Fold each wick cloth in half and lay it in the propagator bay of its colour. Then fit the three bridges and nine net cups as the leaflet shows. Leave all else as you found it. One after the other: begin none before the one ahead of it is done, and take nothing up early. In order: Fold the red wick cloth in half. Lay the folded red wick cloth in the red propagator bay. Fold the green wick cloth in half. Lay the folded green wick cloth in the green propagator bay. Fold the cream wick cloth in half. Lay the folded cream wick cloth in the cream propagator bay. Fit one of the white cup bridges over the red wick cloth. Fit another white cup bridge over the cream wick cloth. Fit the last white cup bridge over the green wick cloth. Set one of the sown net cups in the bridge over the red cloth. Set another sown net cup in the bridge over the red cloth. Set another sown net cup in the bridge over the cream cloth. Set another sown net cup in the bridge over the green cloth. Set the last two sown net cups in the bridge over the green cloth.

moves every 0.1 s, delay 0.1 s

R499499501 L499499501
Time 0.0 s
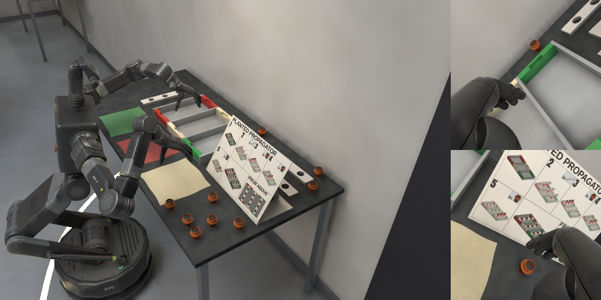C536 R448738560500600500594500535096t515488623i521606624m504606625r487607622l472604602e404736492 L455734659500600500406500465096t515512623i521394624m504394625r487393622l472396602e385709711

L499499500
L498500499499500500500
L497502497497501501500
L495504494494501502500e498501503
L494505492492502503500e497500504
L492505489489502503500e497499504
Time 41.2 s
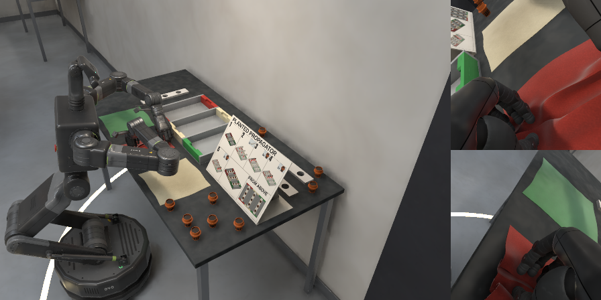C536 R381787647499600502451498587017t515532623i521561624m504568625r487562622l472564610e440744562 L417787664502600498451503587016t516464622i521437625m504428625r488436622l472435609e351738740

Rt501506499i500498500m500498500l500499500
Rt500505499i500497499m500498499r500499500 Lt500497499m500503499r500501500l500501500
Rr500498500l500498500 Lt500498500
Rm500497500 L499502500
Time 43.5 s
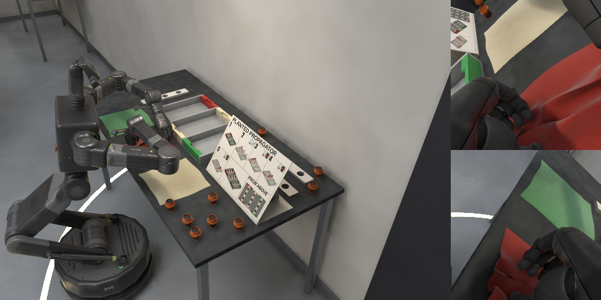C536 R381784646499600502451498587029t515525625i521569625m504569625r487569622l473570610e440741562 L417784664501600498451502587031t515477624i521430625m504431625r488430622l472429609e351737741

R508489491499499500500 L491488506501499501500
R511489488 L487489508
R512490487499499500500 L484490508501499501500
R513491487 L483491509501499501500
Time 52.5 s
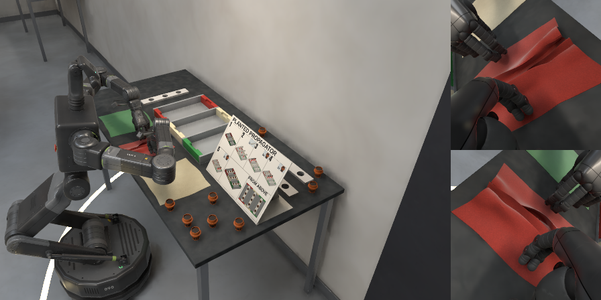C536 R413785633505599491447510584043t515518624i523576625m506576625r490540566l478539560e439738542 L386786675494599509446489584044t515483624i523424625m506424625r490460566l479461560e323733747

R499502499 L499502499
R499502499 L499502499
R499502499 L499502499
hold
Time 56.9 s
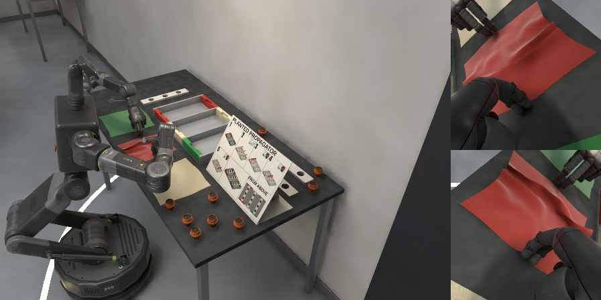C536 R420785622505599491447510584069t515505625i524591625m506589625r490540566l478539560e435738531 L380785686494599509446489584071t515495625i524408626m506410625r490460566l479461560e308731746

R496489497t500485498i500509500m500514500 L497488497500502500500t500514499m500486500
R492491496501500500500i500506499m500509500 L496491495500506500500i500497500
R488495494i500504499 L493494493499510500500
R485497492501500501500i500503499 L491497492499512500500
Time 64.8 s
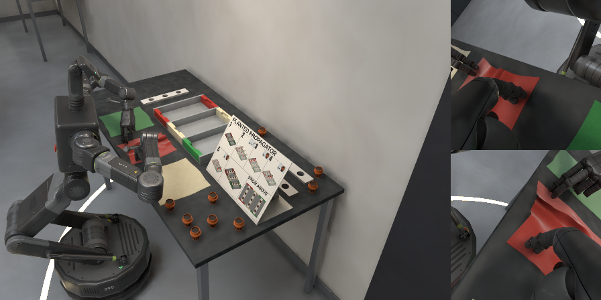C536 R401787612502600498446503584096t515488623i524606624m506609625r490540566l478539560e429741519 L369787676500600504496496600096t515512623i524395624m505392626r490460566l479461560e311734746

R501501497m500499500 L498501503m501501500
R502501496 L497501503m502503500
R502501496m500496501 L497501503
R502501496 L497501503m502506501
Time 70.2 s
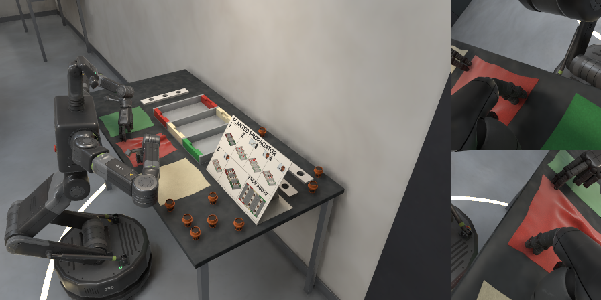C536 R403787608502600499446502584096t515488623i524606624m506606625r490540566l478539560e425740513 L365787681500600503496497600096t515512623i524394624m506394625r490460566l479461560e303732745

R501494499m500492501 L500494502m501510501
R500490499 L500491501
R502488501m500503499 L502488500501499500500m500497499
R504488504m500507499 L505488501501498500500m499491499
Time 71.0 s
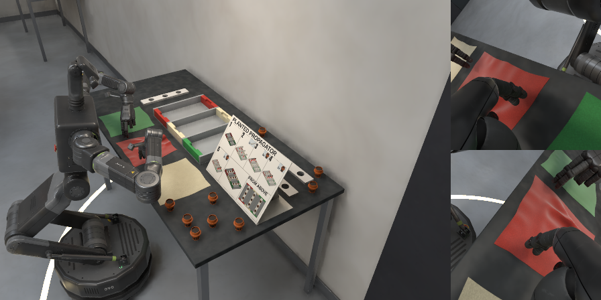C536 R408782611502600497446504584096t515488623i524606624m506605625r490540566l478539560e428738517 L369782683499600505491495599096t515512623i524394624m506395626r490460566l479461560e305731745

R525499519 L526499508501489500500
R525499519 L526499509501489500500
R524499519e510498521 L525499508500489500500
R524499519 L525499508500489499500
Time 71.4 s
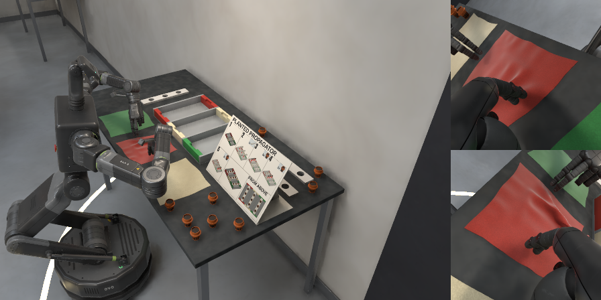C536 R418782619502600496447505585096t515488623i524606624m506607625r490540566l478539560e433739525 L380781687498600505475494597096t515512623i524394624m506394626r490460566l479461560e311733746

R525499520499500499500 L525498508501489499500
R524499520 L525498508501489499500
R524499519 L525498508500488499500
R523499518 L524499508500488499500e512499500
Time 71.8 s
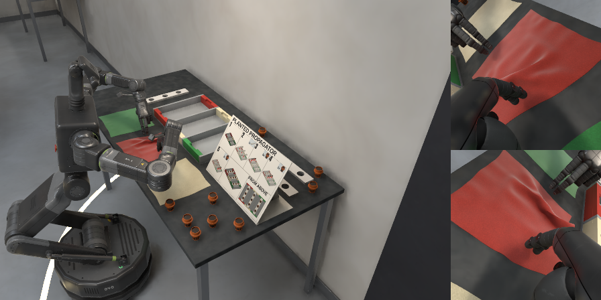C536 R428781627502600495447506584096t515488623i524606624m506607625r490540566l478539560e436739534 L390781690498600505461494592096t515512623i524394624m506394626r490460566l479461560e316734747

R520500516 L520501506501490500500
R516502512 L516502505501493500500
R510505507 L510505503501496500500
R505507503 L505506501
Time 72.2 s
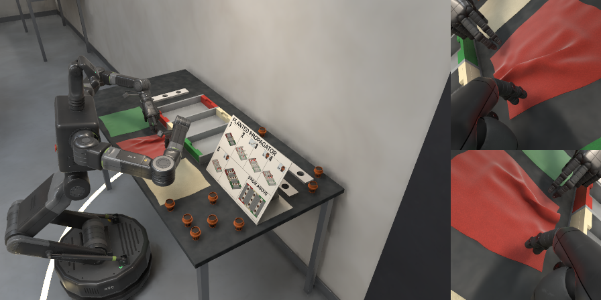C536 R436782633502600494447506584096t515488623i524606624m506607625r490540566l478539560e438739541 L398782693497600505448494585096t515512623i524394624m506394626r490460566l479461560e321734747

R501508500 L501507499500499499500
R500508499 L500507499
R500507499 L499507500
R500505499 L500506500
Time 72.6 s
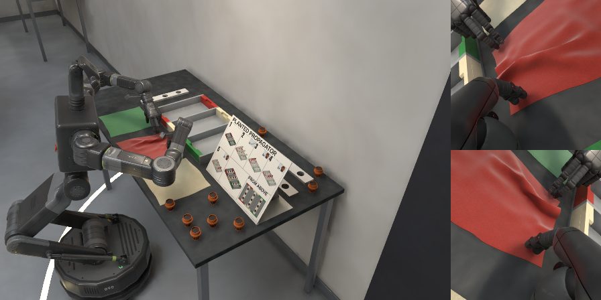C536 R437785634503600495447506584096t515488623i524606624m506607625r490540566l478539560e438741542 L400785694497600505447494584096t515512623i524394624m506394626r490460566l479461560e321735747

R499503499 L500503499
hold
hold
hold
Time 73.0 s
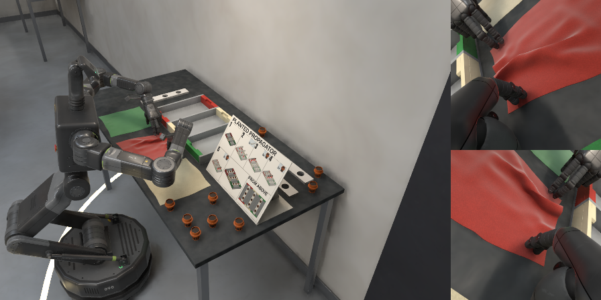C536 R437787634503600495447506585096t515488623i524606624m506606625r490540566l478539560e438742542 L400786694498600505447494584096t515512623i524395624m506394626r490460566l479461560e321735747

hold
Rm500500501 L499500499m500499499
R500502499 L499501499
R500503499 L499502499m500498499
L499503499
Lm500498501
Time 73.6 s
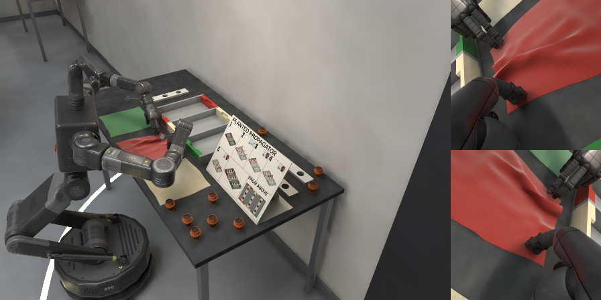C536 R437787635503600496447505585096t515488623i524606624m507606625r490540566l478539560e438742542 L400787694498600505446495584096t515512623i524395624m506394624r490460566l479461560e321735747

R499503499
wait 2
Rm500501500 L499501499
hold
Rm499502500
hold
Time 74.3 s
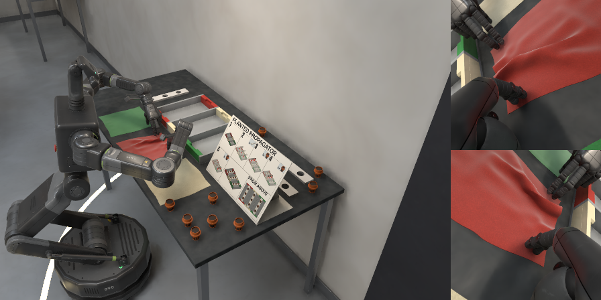C536 R437787635502600496447504585096t515488623i524606624m506606625r490540566l478539560e438742542 L400787694498600505446495584096t515512623i524395624m506394625r490460566l479461560e321736747

hold
hold
R500502499
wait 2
L499502500
R500502498 L499502501
R500502497 L498501502
R501502496m500502501 L497501502
R501501496m500501501 L497501503
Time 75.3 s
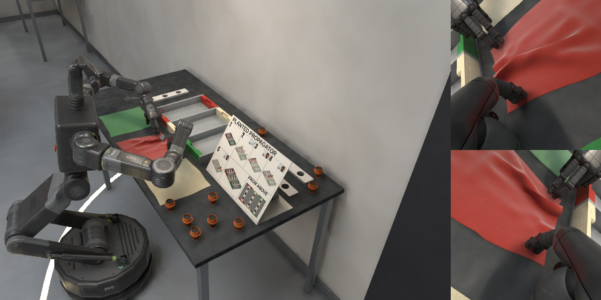C536 R438787634503600496447505584096t515488623i524606624m506607625r490540566l478539560e438742542 L400787694498600505446495584096t515512623i524395624m506392625r490460566l479461560e320735747

R502502496m500500501 L497501503
R501502496m500498501 L497501504m500503501
R501502495 L496501504m500505501
R502501495m499495501 L496501504m500507502
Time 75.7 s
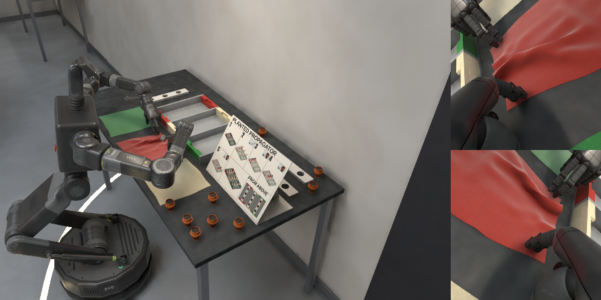C536 R438787633502600496447505584096t515488623i524606624m507611625r490540566l478539560e438742541 L399787695498600505447495584096t515512623i524395624m506388624r490460566l479461560e319735747

R502501495m499493501 L496501504m500509502
R502502495m500491502 L496501504m500510502
R502502495m500491502 L496501505m500512502
R502502494m500490502 L496501505m500512502
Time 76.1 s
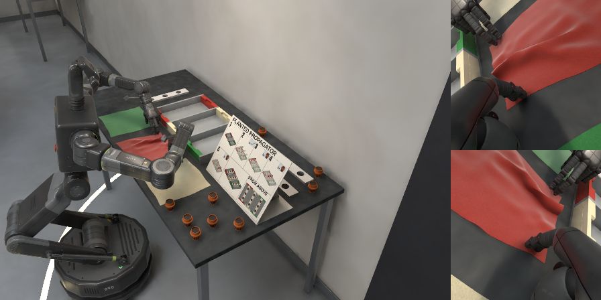C536 R439787632502600496447505584096t515488623i524606624m506612625r490540566l478539560e438742540 L398787697498600504447495584096t515512623i524394624m506388624r490460566l479461560e318735747

R502502494m500489502 L497501505m500513502
R502502494m500488502 L497502504
R503502494m500487502 L496501505m499512502
R503502494m500487502 L496501505m499512502
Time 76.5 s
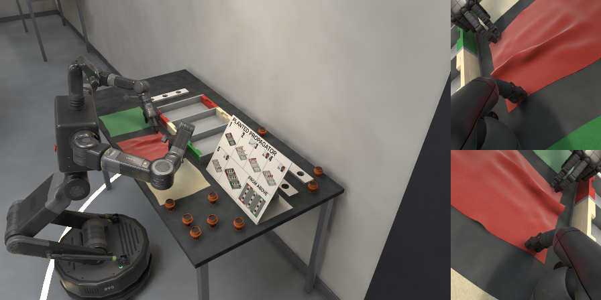C536 R439787631502600496447504584096t515488623i524606624m506611625r490540566l478539560e437742539 L397787698498600504447496584096t515512623i524395624m507391625r490460566l479461560e316735747

R503502494m500487502 L496502505
R502502494m500487502 L497502505m500511502
R503502494 L496501505
R503502494 L496501505
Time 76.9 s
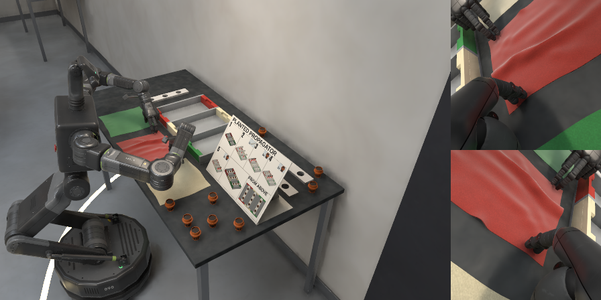C536 R440787630502600496447504584096t515488623i524606624m506608625r490540566l478539560e437742538 L396787699499600504447496585096t515512623i524395624m506393625r490460566l479461560e315734747

Rm500488501 L496502504
R502502495 L497502504
Lm500509502
R501502496m500490502
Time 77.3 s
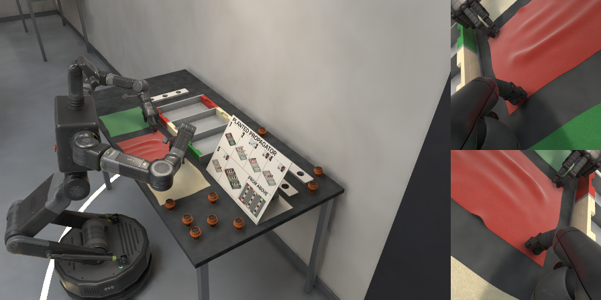C536 R441787629502600496447504584096t515488623i524606624m506605625r490540566l478539560e437742538 L396787701499600504447496585096t515512623i524395624m506394625r490460566l479461560e313734746

L498502502
Rm500491502
Lm500510501
hold
hold
hold
Rm500491502
hold
hold
hold
hold
Rm500492501
hold
hold
hold
Lm500511501
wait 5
Rm500493501
hold
hold
hold
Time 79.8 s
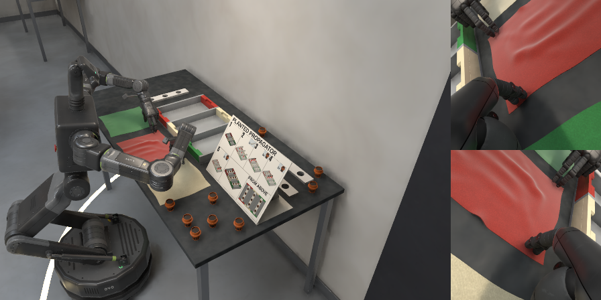C536 R441787629502600496447504584096t515488623i524606624m506606625r490540566l478539560e437742537 L395787701499600504447496585096t515512623i524395624m506394625r490460566l479461560e313734746

hold
hold
hold
Lm500510502
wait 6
R501500498 L498500501
R501498498 L498497501
R500495498 L498494501
R499492498m500494501 L499492500m500505500
R497490501m501500500 L501490496m500497499
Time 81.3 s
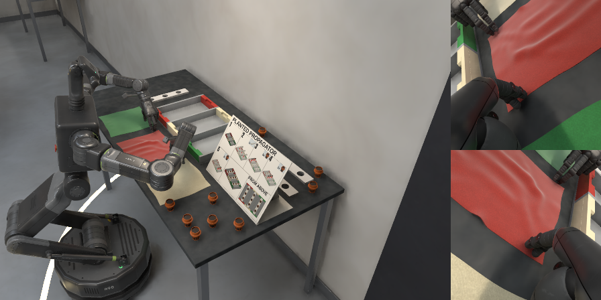C536 R441786628503600495447505584096t515488623i524606624m506600626r490540566l478539560e437742537 L395786702498600505447495584096t515512623i524395624m506403627r490460566l479461560e313734746

R495491505m500505499 L504491492m500492499
R491495511m500506499 L507494487m500491499
R489498515 L509498483500500501500
R487500517m500503500 L510499480
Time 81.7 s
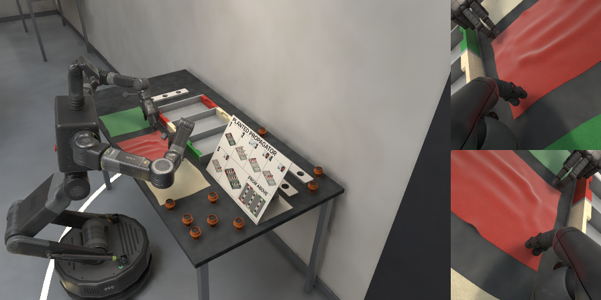C536 R439783631503600495447506584096t515488623i524606624m507605625r490540566l478539560e438741539 L397783698497600505447494584096t515512623i524395624m506395626r490460566l479461560e316734747

R486500518 L511500478
R486499518 L511500478
R487499518 L511500479
R488500517e503498516 L510500481
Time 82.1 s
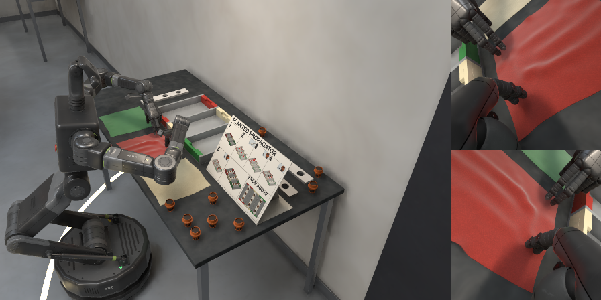C536 R434783639503600494447506584096t515488623i524606624m507607626r490540566l478539560e439741545 L401783690496600505447493584096t515512623i524395624m506394625r490460566l479461560e324736747

R489502514 L508501483
R492503509500500500500 L506502487500500500500
R495504505 L503504492
R498505501 L501505497
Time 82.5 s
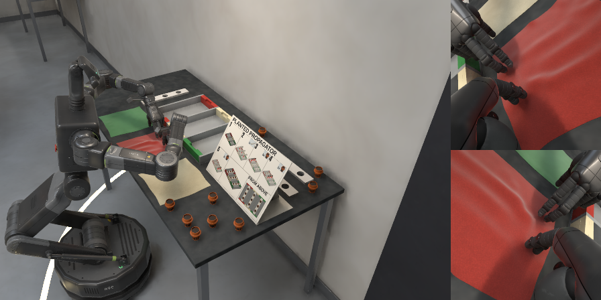C536 R430784644503600494447506584096t515488623i524606624m507607626r490540566l478539560e440741551 L405784685496600505447493584096t515512623i524395624m506394625r490460566l479461560e331737746

R499505500 L500505499
R499504499 L499504499
R499503499 L499503499
hold
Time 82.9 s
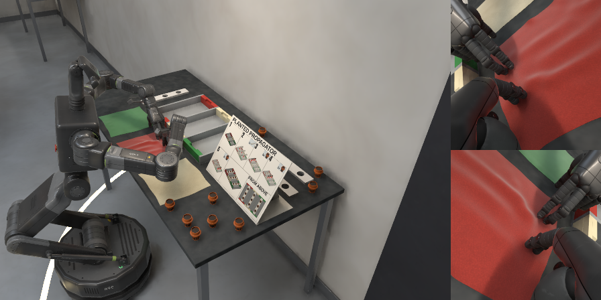C536 R430786644503600495447506584096t515488623i524606624m507606626r490540566l478539560e440742551 L405786684496600505447494584096t515512623i524395624m506394625r490460566l479461560e331738746

L499501499
hold
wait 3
R500502498 L499501499
R500503498m500500499 L499502499
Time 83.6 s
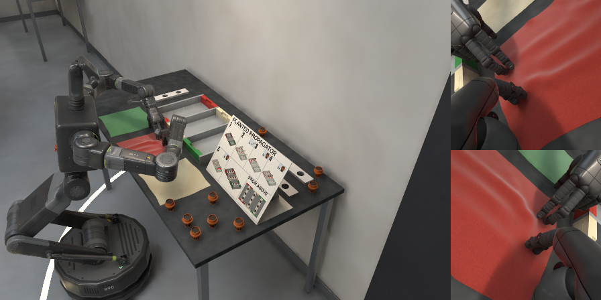C536 R430786644503600495447505585096t515488623i524606624m506606625r490540566l478539560e440742551 L405786684497600505447494584096t515512623i524395624m506394625r490460566l479461560e331738746

L499503499
R499503499
Rm500500501 Lm501498500
R500503499
hold
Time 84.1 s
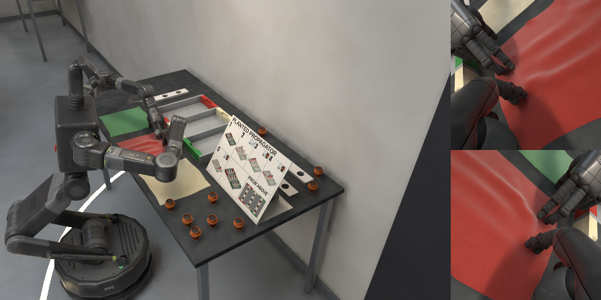C536 R430787644503600496447505585096t515488623i524606624m506606624r490540566l478539560e440743551 L405787684498600504447495584096t515512623i524395624m506394625r490460566l479461560e331739746

R500503498
Rm499500501
hold
Lm500498501
hold
Rm499499502
Lm500497500
hold
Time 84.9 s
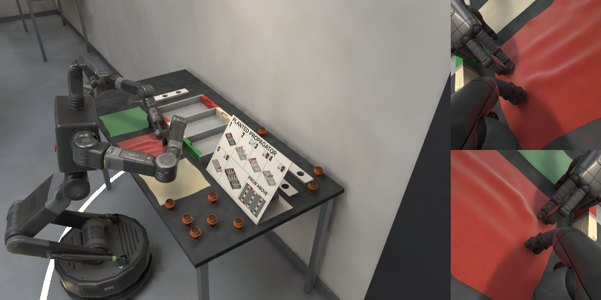C536 R430787644502600496447504584096t515488623i524606624m506607625r490540566l478539560e440743551 L405787684498600504446495584096t515512623i524395624m506394626r490460566l479461560e331739746

hold
R499503499 L499502499
hold
Lm500497500
R499502500m499500500 L500502498
R498502501 L501502497
R498502502m499501500 L501502496
R498503501m499502500 L501502496m500495500
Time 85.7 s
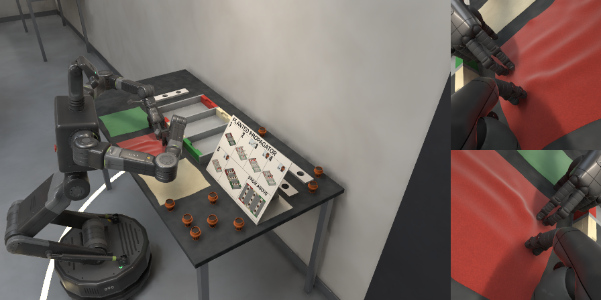C536 R430786645502600496447505584096t515488623i524606624m506604626r490540566l478539560e440743551 L405787684497600504446495584096t515512623i524395624m507395625r490460566l479461560e331739746

R498503501m499504500 L501502496
R498502502 L501502496m500492499
R498502503m499506499 L501502495
R498503503m500508499 L501502495m499489499
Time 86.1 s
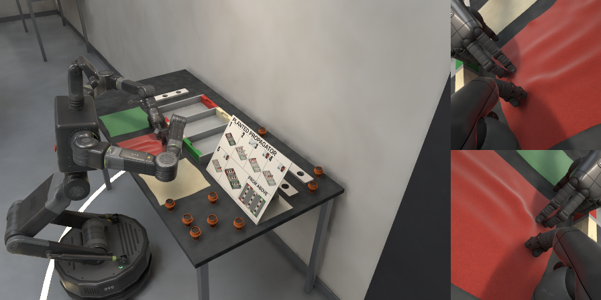C536 R429786646502600496447505585096t515488623i524606624m506602626r490540566l478539560e440743552 L406786683497600504446495584096t515512623i524395624m507398626r490460566l479461560e332739745

R497503502m500509499 L501502495m499489499
R497502502m500511499 L501502496m499488498
R497502503m499512498 L502502496m500488498
R497502503m500512498 L502501496
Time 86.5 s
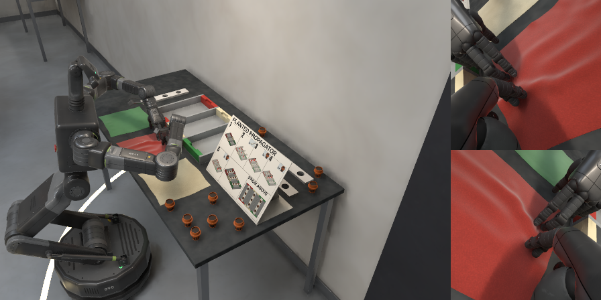C536 R429786647503600496447505585096t515488623i524606624m506601626r490540566l478539560e440743553 L406786682497600504446495584096t515512623i524395624m506396626r490460566l479461560e334739745

R497502502m500511498 L501501496m500491498
R497502501
L499501498m500496499
Lm500498500
